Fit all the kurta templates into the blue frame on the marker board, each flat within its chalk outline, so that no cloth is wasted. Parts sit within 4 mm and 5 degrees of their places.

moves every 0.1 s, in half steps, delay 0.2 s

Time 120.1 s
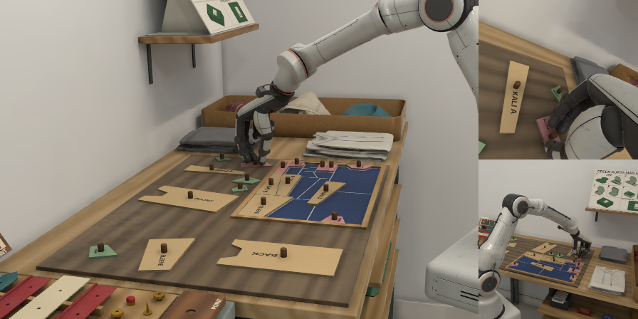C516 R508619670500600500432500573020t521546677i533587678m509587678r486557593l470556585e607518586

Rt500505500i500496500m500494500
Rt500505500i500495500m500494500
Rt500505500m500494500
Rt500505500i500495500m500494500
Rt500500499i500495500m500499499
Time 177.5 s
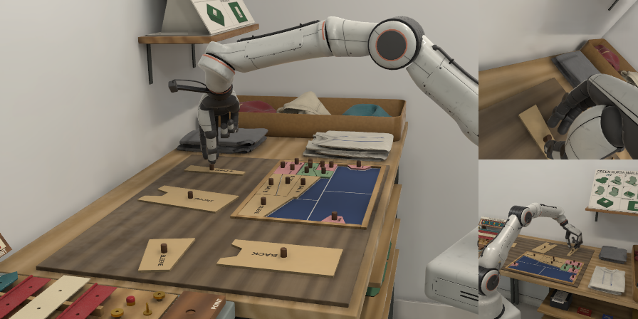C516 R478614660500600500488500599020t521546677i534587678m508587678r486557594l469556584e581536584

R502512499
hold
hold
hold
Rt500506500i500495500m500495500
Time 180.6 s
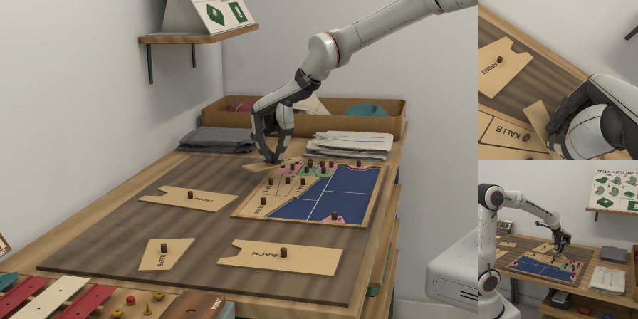C516 R520608633500600502410499543001t521555677i534576678m509579678r486558589l469557580e630506564

R567506456498454499500
R567512456496452499500
R560512460496456499500
R544510472498468499500
R526508483498482499500
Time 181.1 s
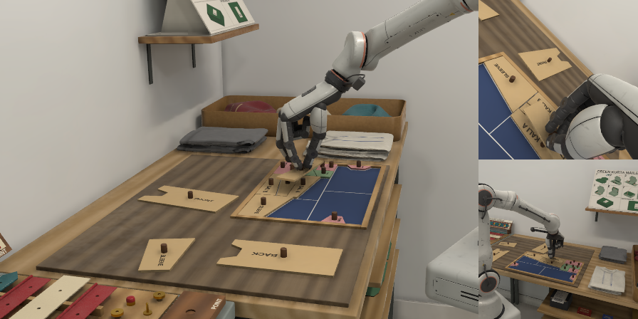C516 R537609622499600501400499503001t521555677i534577679m509579678r486558588l470557579e639505558

R511504493
hold
R500498500498498499500
hold
hold
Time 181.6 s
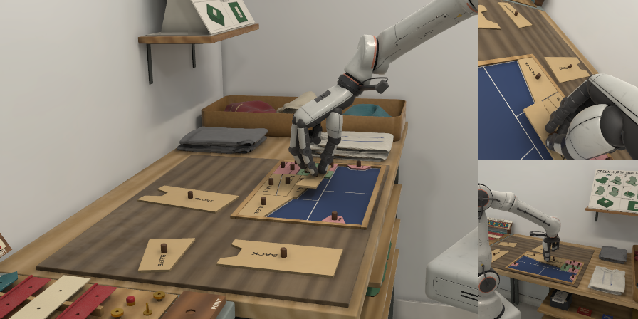C516 R544611617499600501401499488001t521555677i534577679m509579678r486558588l470557579e641505557

R504508499498498499500
R506516498
R504522501
R502520501500498500500
R502518499
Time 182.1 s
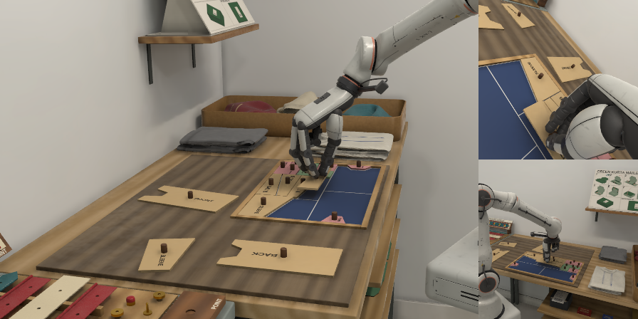C516 R544613617500600499401500486001t521555677i534577679m509579678r486558588l470557579e639505558

R502512499
R502508499
R500506500
R498504501500498500500
R499504502
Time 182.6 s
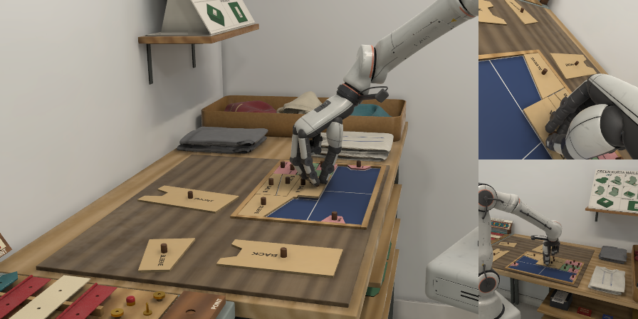C516 R544617617500600499401500485001t521555677i534577679m509579678r486558588l470557579e638505560

R501502502500498500500
R500502500
R500502500
hold
hold
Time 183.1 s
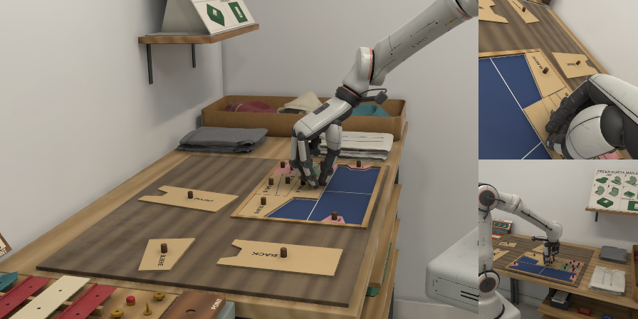C516 R544619617501600499401500483002t522555677i534576679m509579678r486558588l470557579e637505561

Rt500502499m500499499
Rt499500500i500499500m500499500
Rt500499500i500501500m500501500
Rt500498500i500502500m500502500
R502500499t500498500i500503500m500503500
Rt500497500i500504500m500504500
Rt500493500i500509500m500509500r500500502l500499502
Rm500507500r500500503
Rm500504500l500499503
Rr500500503l500500502
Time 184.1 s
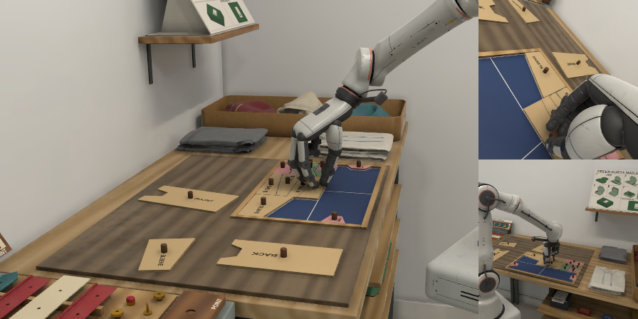C516 R544619617501600499401500483011t521550677i534581679m509584678r486558588l470557580e637505561

Rt500499499r500500503l500500503
Rt500500499
Rm500499500
Rl501500501
Ri500500499
R502496499
R502492499
R502484499
